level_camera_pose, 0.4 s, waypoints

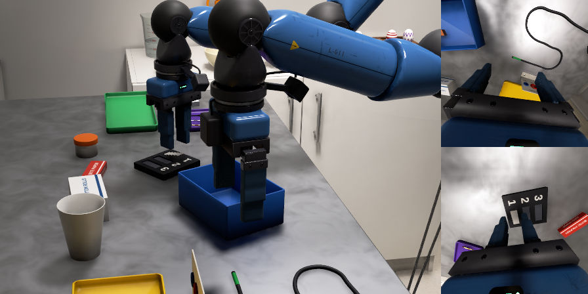R -85 479 1229, 0 100 0, -69 0 -73, 30. L 23 400 826, 0 100 0, 33 0 -95, 94. Camera 528, 0 37 93, 100 0 0
R479620557500600500431500427030 L506600457500600500533500405094

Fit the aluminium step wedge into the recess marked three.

R479625557
